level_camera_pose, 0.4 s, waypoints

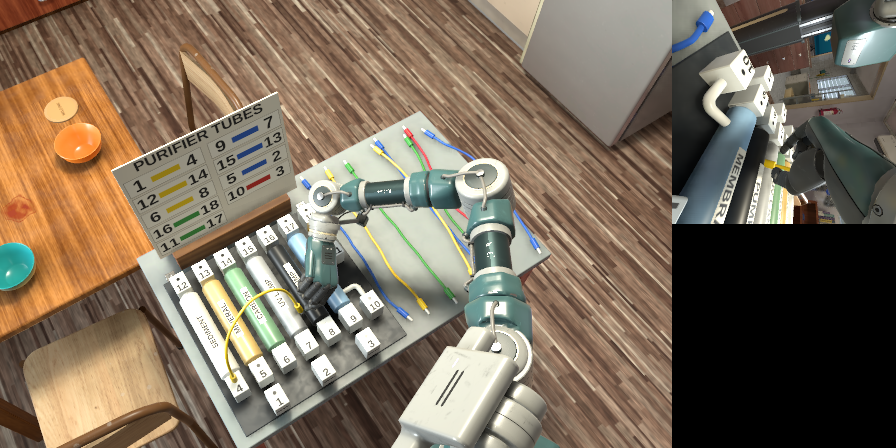R -71 1215 522, -53 77 -36, 38 -16 -91, 13, tips 15 28 124, 15 67 125, 6 44 74, -10 40 66, -21 39 60. Base. Camera 2092, 0 87 50, 100 1 0
R482804381447577464538484409013t500500500i500500500m500500500r500500500l500500500 B500500500

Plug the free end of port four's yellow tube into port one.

R479810379445576465538486409013
